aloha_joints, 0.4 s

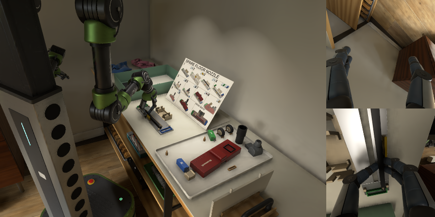R joints -12 -12 108 -21 -71 -137, 411 -178 808, -12 8 -99, -87 47 14, 9, tips 0 -13 144, 12 13 147, -12 13 147. L joints 33 -23 128 -28 -110 -35, 282 427 893, 33 35 -88, -94 6 -33, 126, tips 0 75 145, 12 -74 147, -12 -74 147. Torso joints 678. Base. Camera -496 -797 1529, 74 41 -53, 50 -86 2
[0.584, -0.400, 2.233, -0.494, -1.927, -0.612, 1.00, 0.000, 0.075, 0.145, 0.012, -0.074, 0.147, -0.012, -0.074, 0.147, -0.201, -0.217, 1.883, -0.360, -1.238, -2.391, 0.07, 0.000, -0.013, 0.144, 0.012, 0.013, 0.147, -0.012, 0.013, 0.147, 0.678, 0.000, 0.000, 0.000]

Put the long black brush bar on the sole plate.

[0.585, -0.401, 2.234, -0.493, -1.927, -0.613, 1.00, 0.000, 0.075, 0.145, 0.012, -0.074, 0.147, -0.012, -0.074, 0.147, -0.184, -0.220, 1.951, -0.357, -1.304, -2.402, 0.17, 0.000, -0.020, 0.145, 0.012, 0.019, 0.147, -0.012, 0.018, 0.147, 0.678, 0.000, 0.000, 0.000]
